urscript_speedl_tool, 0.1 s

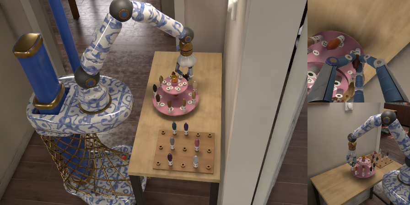R 70 1140 1243, 0 100 0, 99 0 -13, 12, tips 0 -17 147, 7 4 146, -15 9 146. Base. Camera 2070, -6 73 68, 100 9 0

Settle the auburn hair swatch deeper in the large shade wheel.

speedl(in_tool([0.000, 0.000, 0.000, 0.00, 0.00, 0.00]), a=5)
rq_move(255)
set_thumb([0.000, -0.030, 0.010])
set_index([0.030, 0.015, 0.015])
set_middle([-0.035, 0.021, 0.015])
set_base([0.000, 0.000, 0.00])
